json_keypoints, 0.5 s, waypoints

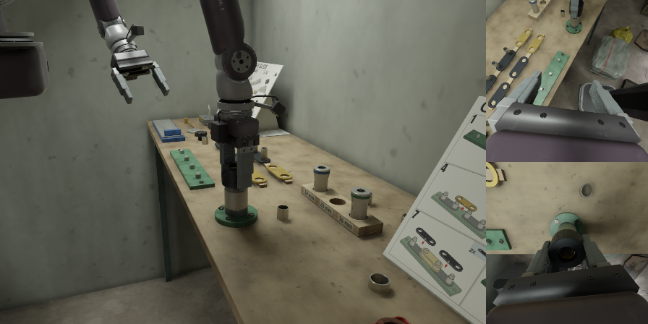R 407 -330 92, 0 0 -100, -17 -99 0, 57. L 403 32 219, 7 -68 -73, -99 1 -10, 94. Base. Camera -12 -846 347, 61 72 -32, 76 -65 0
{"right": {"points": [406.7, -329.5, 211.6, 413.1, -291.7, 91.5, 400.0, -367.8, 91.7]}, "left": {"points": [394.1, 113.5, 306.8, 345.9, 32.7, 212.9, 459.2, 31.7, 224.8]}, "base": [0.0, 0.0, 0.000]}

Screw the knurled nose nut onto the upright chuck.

{"right": {"points": [407.4, -329.9, 209.6, 397.2, -285.1, 89.7, 415.9, -374.5, 89.4]}, "left": {"points": [394.1, 113.2, 306.6, 345.9, 32.4, 212.8, 459.3, 31.4, 224.7]}, "base": [0.0, 0.2, 0.000]}
